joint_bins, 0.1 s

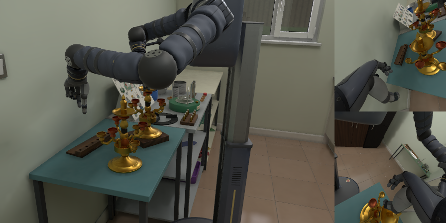R joints 69 33 -87 128 80 -57 -12, 293 22 373, -3 1 -100, -24 97 2, 37, tips 14 21 124, 24 72 125, 6 72 125, -10 41 66, -22 39 59. L joints 51 55 -60 102 87 -59 -32, 507 193 332, 0 0 -100, -38 92 0, 58, tips 15 -10 125, 23 -83 126, 6 -83 125, -10 -40 66, -22 -39 59. Torso joints 930. Base. Camera 223 1152 656, -2 -94 -33, -100 1 3

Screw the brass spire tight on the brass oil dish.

129 126 127 129 129 126 127 97 128 128 128 128 128 128 128 128 128 128 128 128 128 128 128 128 128 128 128 128 128 128 155 128 128 128 128 128 128 128 128 128 128 128 128 128 128 128 128 128 128 128
